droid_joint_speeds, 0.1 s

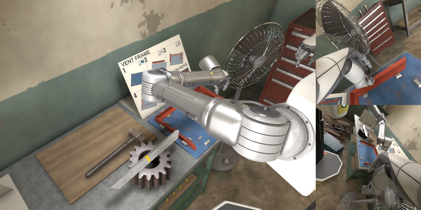R joints 107 128 -107 135 131 -63 -56, 346 -432 263, 0 0 -100, 31 95 0, 31, tips 13 18 134, 16 83 136, 7 47 80, -11 44 71. L joints 74 25 -88 100 58 -36 25, 558 -166 74, 2 -7 -100, -22 97 -7, 30, tips 15 -27 134, 26 -73 135, 6 -74 135, -11 -43 71. Torso joints 782. Base. Camera -77 603 834, 63 -38 -68, -52 -86 0

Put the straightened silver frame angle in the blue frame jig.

[0.00, 0.01, 0.01, 0.01, 0.00, 0.00, 0.01, 0.70, 0.000, 0.000, 0.000, 0.000, 0.000, 0.000, 0.000, 0.000, 0.000, 0.000, 0.000, 0.000, 0.32, 0.28, -0.08, 0.31, 0.45, 0.02, -0.25, 0.62, -0.004, 0.031, 0.000, 0.000, -0.035, 0.000, 0.000, -0.030, 0.000, 0.000, 0.000, 0.000, 0.001, 0.000, 0.000, 0.00]
